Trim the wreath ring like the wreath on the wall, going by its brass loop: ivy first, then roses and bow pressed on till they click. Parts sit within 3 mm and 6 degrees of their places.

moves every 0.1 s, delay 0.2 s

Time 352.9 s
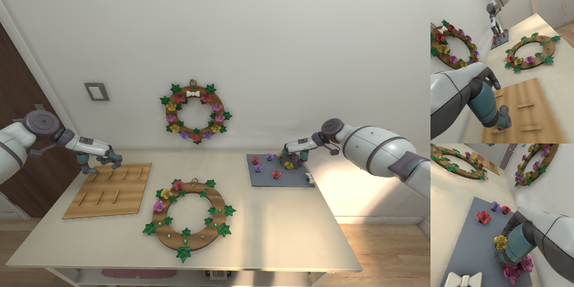C538 R593656410495600501406495534024t521527653i522590655m509554593e635578297 L391630374500600500407500464031t524477635i524407636m508445593e343576260 E500538

R492469496
R482462491
R464468482e516486489
R448483473e514491488
R438495468e510496490
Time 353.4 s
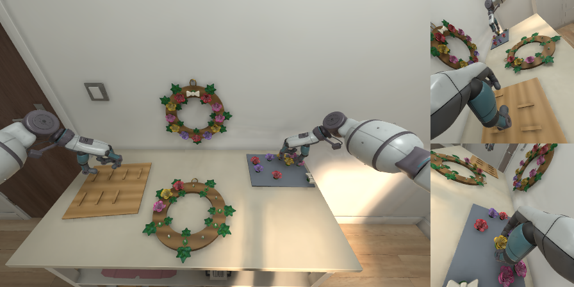C538 R590646408495600501406495534024t521528653i522589655m509554591e639574295 L390630374500600499407500464031t524477635i524407636m508445593e343576260 E500538

R436497468e506499494
R436500468e502500498
R436501468e498501501
R436499468e495501504
R436500467e493502508
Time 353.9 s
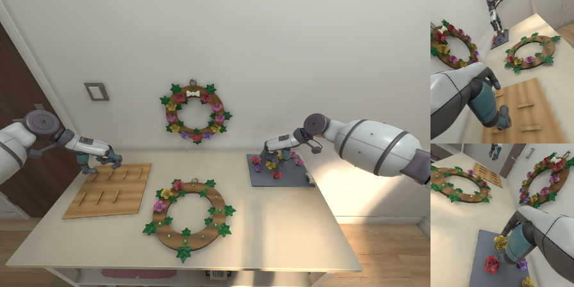C538 R561641393496600501406496534024t521528653i522589655m509554591e643571291 L391630374500600499407500464031t524477635i524407636m508445593e343576260 E500538

R436501467e490503511
R436500467e487504513
R436499468e483504516
R437501467
R437500468
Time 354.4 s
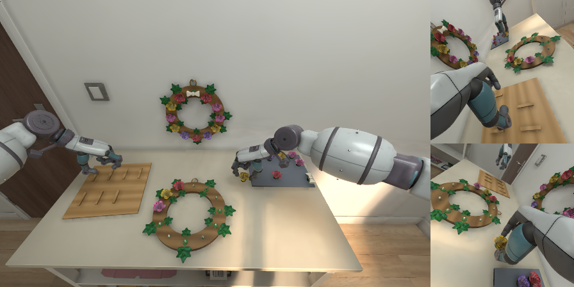C538 R529641377495600501406495534023t521528653i522589655m509554591e639572296 L391630374500600500407500464031t524477635i524407636m508445593e343576260 E500538

R437499468
R436500467e469510523
R436500467
R436500467
R437500468
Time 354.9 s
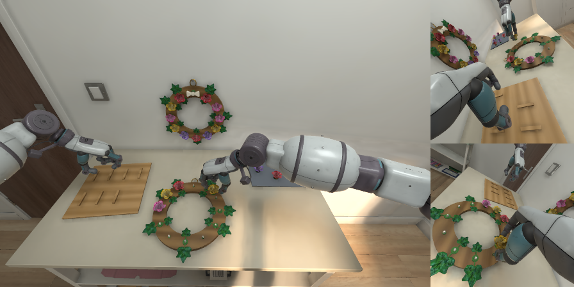C538 R497641360495600501406495534023t521528653i522589655m509554591e627576306 L390630374500600499407499464031t524477635i524407636m508445593e343576260 E500538

R437500468500500500500e453516522
R438501468e451515520
R442502471
R451505475
R468510483
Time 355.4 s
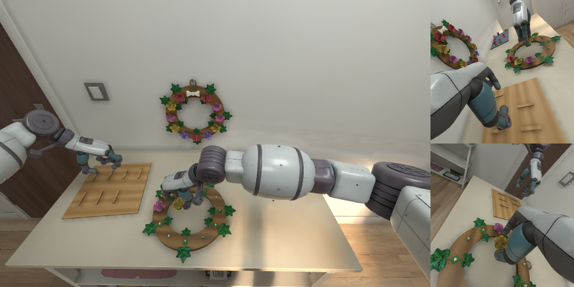C538 R465641344496600501406496534023t521528653i522589655m509554591e604584317 L391630374500600499407499464031t524477635i524407636m508445593e343576260 E500538

R484513491
R496510497
hold
hold
hold
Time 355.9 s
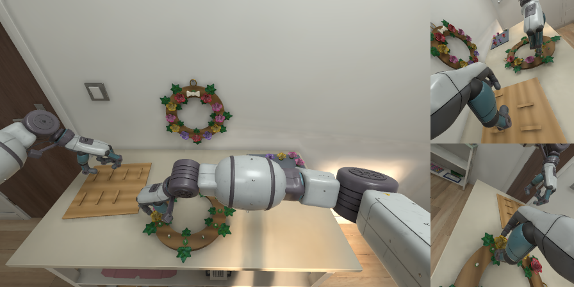C538 R450646336496600501406496534023t521528653i522589655m509554591e591591319 L391630374500600499407500464031t524477635i524407636m508445593e343576260 E500538

hold
R501506498
R502511497501500500500
R502514497
R501510499
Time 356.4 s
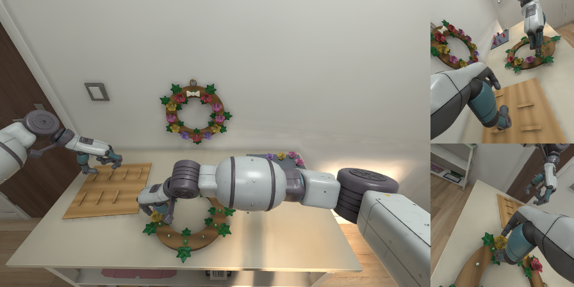C538 R450647336495600501406495534023t521528653i522589655m509554591e592591319 L391630374500600500407500464031t524477635i524407636m508445593e343576260 E500538

R500506500
hold
hold
hold
R500501500501500500500
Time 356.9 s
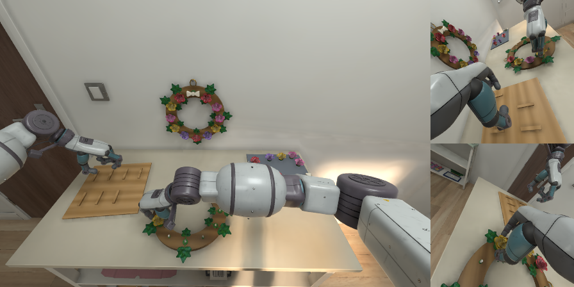C538 R451651335495600502406495534024t521528653i522589655m509554591e592594317 L391630374500600500407500464031t524477635i524407636m508445593e343576260 E500538

R499502500
R499503501
R499503501
R500503501e500498501
R500503500
hold
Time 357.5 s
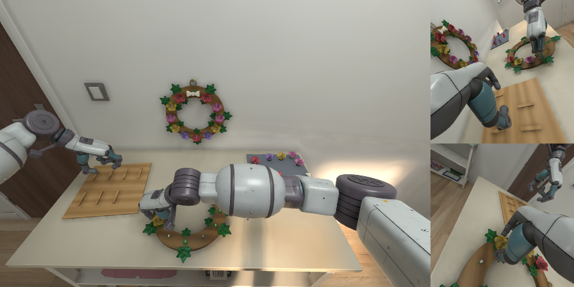C538 R450652335495600503406495534024t521528653i522589655m509554591e592595317 L391630374500600499407500464031t524477635i524407636m508445593e343576260 E500538

R500501499
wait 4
Rt500499500i500499500
Ri500501500
Rt500499500
Rt500499500i500502500
Rt500498500i500502500
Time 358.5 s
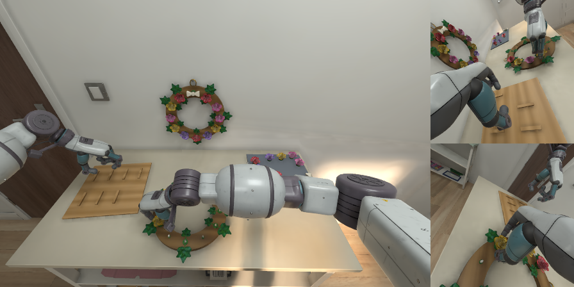C538 R450653335495600503406495534025t521527653i522589655m509554591e592594317 L391630374500600500407500464031t524477635i524407636m508445593e343576260 E500538

Rt500495500i499504500m500500501
hold
Rm500500502
hold
R500496500
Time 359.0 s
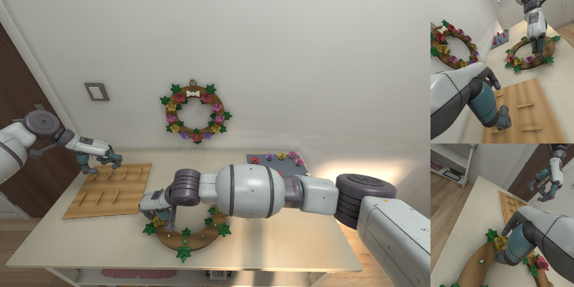C538 R450653335495600503406495534031t521523653i522593655m509554591e592594317 L391630374500600500407500464031t524477635i524407636m508445593e343576260 E500538

R501489500
R509482506
R523478516500500501500
R540482527
R553491535500500501500e545477490
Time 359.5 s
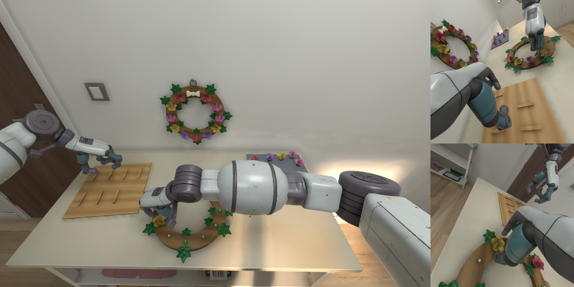C538 R453648337495600503406495534032t521522653i521594655m509554593e593593318 L391630374500600500407500464031t524477635i524407636m508445593e344576260 E500538

R559498539500500501500e547477486
R560500540e544479484
R560500540500500501500e540482482
R560501540500500501500e536484482
R560500540500501501500e532485482
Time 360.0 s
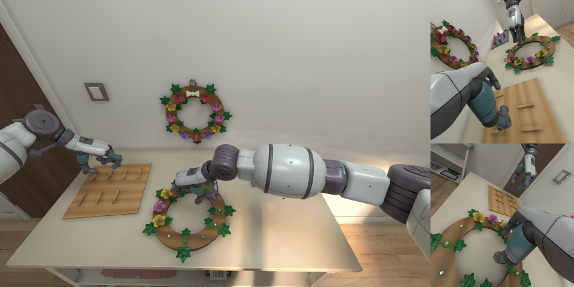C538 R479644355493600503406493534032t521522653i521594655m509554593e613582312 L390630374500600500407500464031t524477635i524407636m508445593e343576260 E500538

R559500540500501501500e528488483
R560500540500500501500e524491484
R560501540500500501500e520495485
R560500540500500501500e516497486
R559500540500501501500e512499488
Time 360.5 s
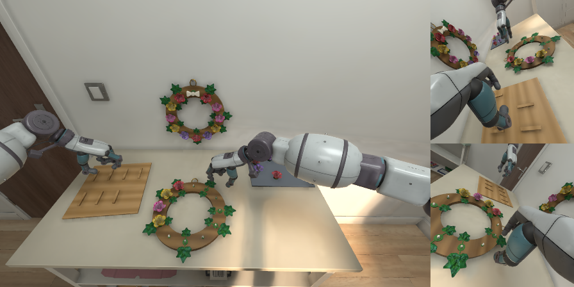C538 R509644375491600503407490534032t521522653i521594655m509554593e630575304 L390630374500600500407500464031t524477635i524407636m508445593e343576260 E500538

R559500540e509501491
R560502540501500501500e506502494
R557501538501500501500
R551500535
R540503527500501500500
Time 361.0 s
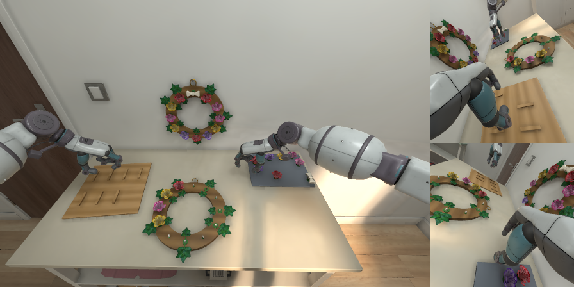C538 R539645395488599504407487534032t521522653i521594655m509554593e636575298 L391630374500600499407500464031t524477635i524407636m508445593e343576260 E500538

R526507517
R513507509
hold
hold
hold
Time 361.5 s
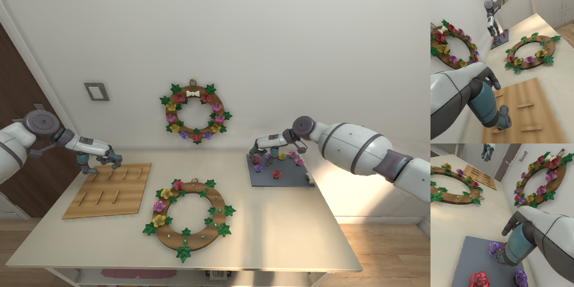C538 R554647405487599504407487535032t521522653i521594655m509554593e634577298 L390630374500600499407500464031t524477635i524407636m508445593e343576260 E500538

R500505500t500501500i500499500
R500511500e498502501
R499518500e496505501
R500521501e496507501
R500520500
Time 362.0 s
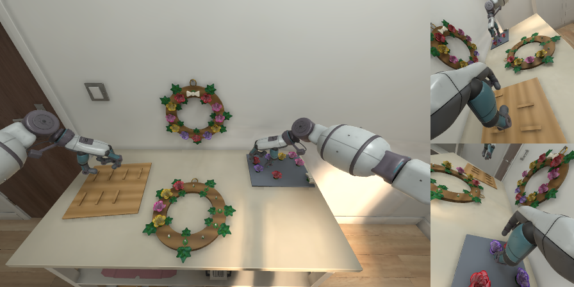C538 R554649405488599504407487535031t521522653i521593655m509554593e634578299 L391630374500600500407500464031t524477635i524407636m508445593e343576260 E500538

R500516500
hold
R500502500
hold
hold
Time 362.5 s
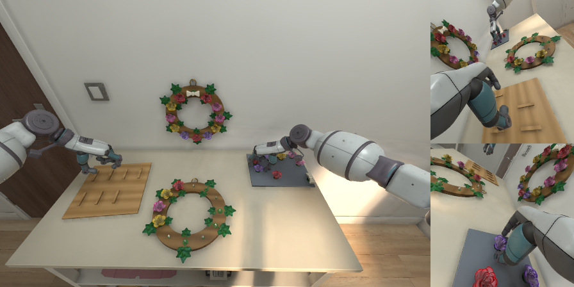C538 R554656405488599504407487535031t521523653i521593655m509554593e632581299 L390630374500600500407500464031t524477635i524407636m508445593e343576260 E500538

hold
Rt500504500i500496500
Rt500505500i500495500
Rt500505500i500495500
Rt500504500i501495500
Rt500504500i501495500
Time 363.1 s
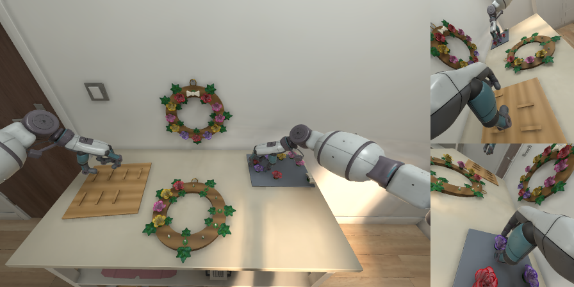C538 R554656405488599504407487535025t521526653i522590655m509554593e632581299 L390630374500600499407500464031t524477635i524407636m508445593e343576260 E500538

Rt500500499i500499500
Rm500500499
hold
Rt500502500i500498499m500500498
hold
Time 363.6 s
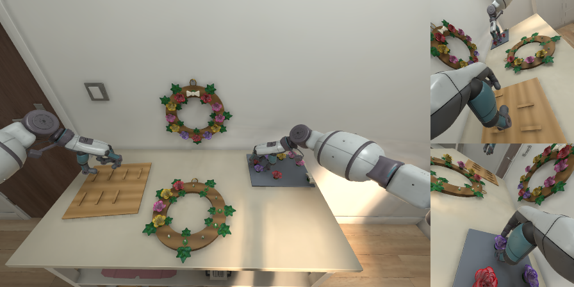C538 R554656405488599504407487535023t521527653i522587655m509554592e632581299 L391630374500600499407500464031t524477635i524407636m508445593e343576260 E500538

hold
R499493500t500501500i500499500
R499484500
R495471496501503500500
R488464489500507500500
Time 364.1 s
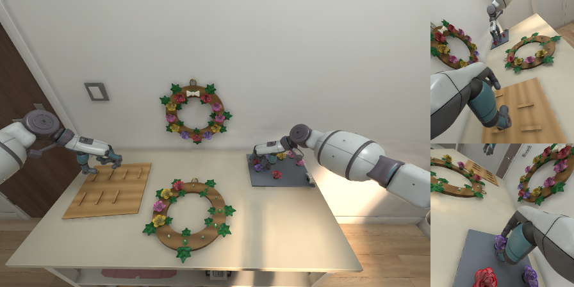C538 R554655405488599504407487535022t521528653i522587654m509554591e632581299 L390630374500600499407500464031t524477635i524407636m508445593e343576260 E500538

R474469477500512500500e521476488
R462479466500515500500
R456492460500516500500
R456497462500516501500
R457500463500516501500
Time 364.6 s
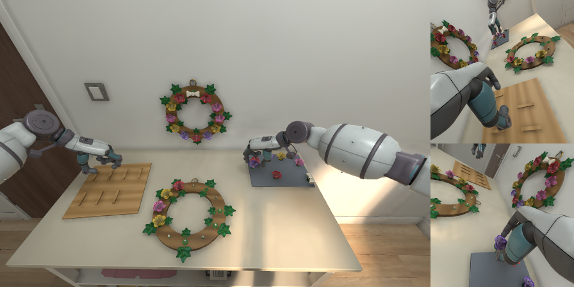C538 R543642396490599507415488551022t521528653i522587654m509554591e640572295 L390630374500600500407500464031t524477635i524407636m508445593e343576260 E500538

R458501463499516501500
R457501462499516500500
R454500460500517500500
R450499458501518500500
R448500456501519500500
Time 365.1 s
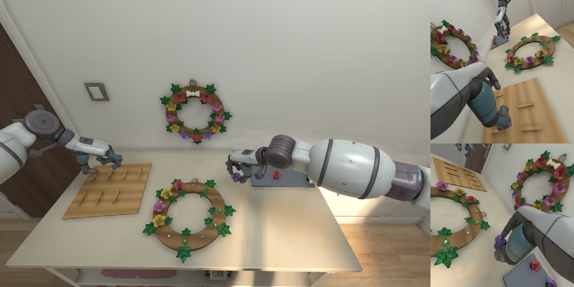C538 R521642377492599509432488573022t521528653i522586654m509554591e641573293 L390630374500600499407500464031t524477635i524407636m508445593e343576260 E500538

R448500456500519500500e463538516
R448500455500519500500e454537520
R448500456500519500500e445538522
R447501455500519499500e435540522
R447501455500519499500e427539520
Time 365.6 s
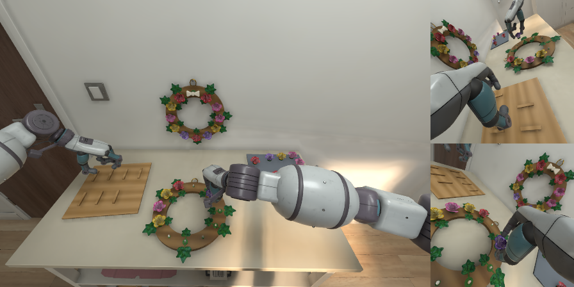C538 R496641354494599512459487590022t521528653i522586654m509554591e626591299 L390630374500600499407499464031t524477635i524407636m508445593e343576260 E500538

R447501455500519499500e420538517
R448502455500519499500e416535513
R453506459499517498500
R461507467500514498500
R475512478500510498500
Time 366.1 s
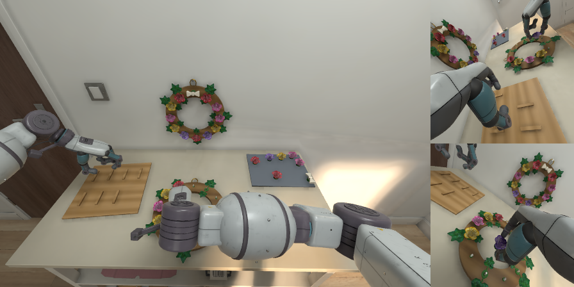C538 R470641332498599514491486599022t521528653i522586654m509554591e591611307 L391630374500600499407499464031t524477635i524407636m508445593e343576260 E500538

R487514489
R497511497499502499500
hold
hold
hold
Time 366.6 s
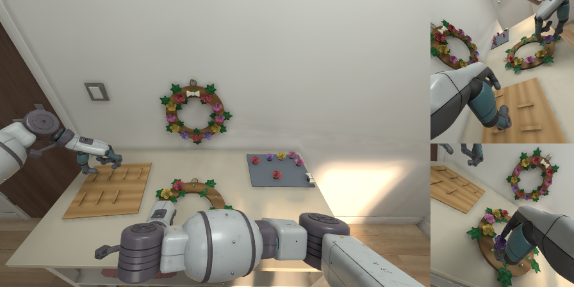C538 R461645324501599514503486599022t521528653i522586654m509554591e571620305 L390630374500600500407500464031t524477635i524407636m508445593e343576260 E500538

R497506500500500499500e497498501
R495512500e495500500
R496514500500500499500
R499512500500500499500
hold
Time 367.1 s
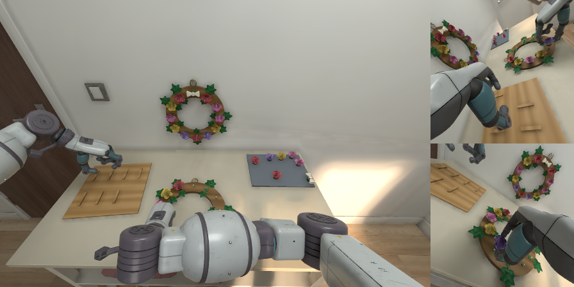C538 R460649324502599513503486599022t521528653i522587655m509554591e570620305 L390630374500600500407500464031t524477635i524407636m508445593e343576260 E500538

R500502500
hold
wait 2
R501502501
R502503502
R502503502
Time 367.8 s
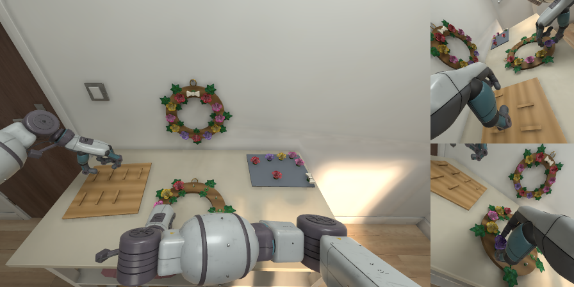C538 R460651324503599514503486599023t521528653i522587655m509554591e570621304 L391630374500600500407500464031t524477635i524407636m508445593e343576260 E500538

R501503501
R500503501
R500503500
hold
hold
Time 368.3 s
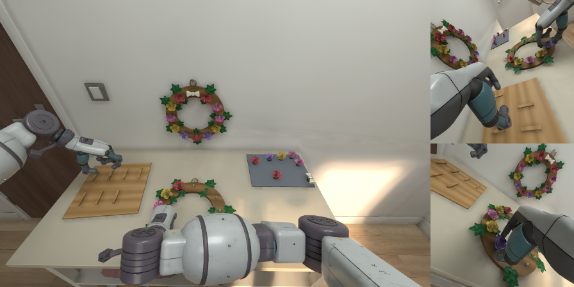C538 R461652325503599514503486599023t521528653i522587655m509554591e571621304 L390630374500600499407500464031t524477635i524407636m508445593e343576260 E500538

R500500500
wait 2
Rt500501500i500499500
Rt500499500i500499500
Ri500501500
Rt500499500
Rt500499500i500502500
Rt500498500
Rt500495500i499506500
Rt500496500m500500501
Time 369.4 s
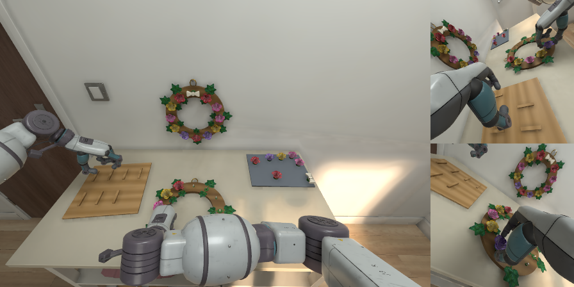C538 R461653325503599514503486599024t521526653i522588655m509554591e571621304 L391630374500600500407500464031t524477635i524407636m508445593e343576260 E500538

Rm500500502
hold
R500496500
R500490500
R506482507500499500500
